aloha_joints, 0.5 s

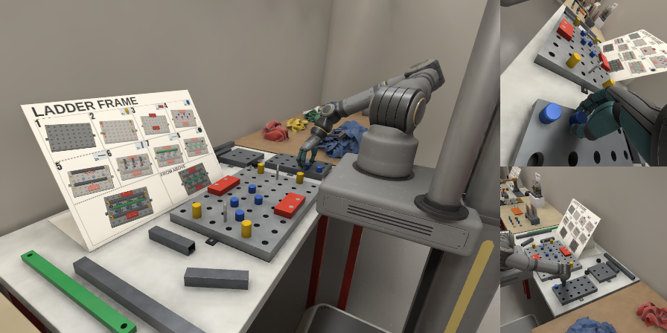R joints 108 72 64 112 -37 51 -89, 325 -198 16, 0 0 -100, 50 87 0, 19, tips 13 24 105, 20 55 106, 5 55 106. Torso joints 591. Base. Camera 35 748 388, 46 -81 -37, -86 -51 3
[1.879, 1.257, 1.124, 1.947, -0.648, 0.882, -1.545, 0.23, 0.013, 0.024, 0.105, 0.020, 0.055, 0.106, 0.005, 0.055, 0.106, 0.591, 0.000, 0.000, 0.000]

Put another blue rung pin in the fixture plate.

[1.893, 1.233, 1.152, 1.960, -0.630, 0.899, -1.536, 0.02, 0.015, 0.039, 0.099, 0.019, 0.047, 0.103, 0.005, 0.047, 0.102, 0.591, 0.000, 0.000, 0.000]
